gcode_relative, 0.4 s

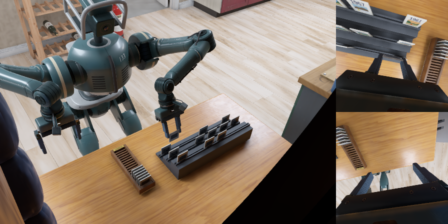R 394 -326 1006, 0 0 -100, 0 -100 0, 110. L 465 99 881, 35 0 -94, 0 -100 0, 49. Base. Camera 1162 -457 1772, -60 45 -66, 58 82 3

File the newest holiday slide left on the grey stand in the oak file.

T2 G91 G1 X10.6 Y-96.8 Z0.0 A-0.2 B0.4 C0.1 S44.1
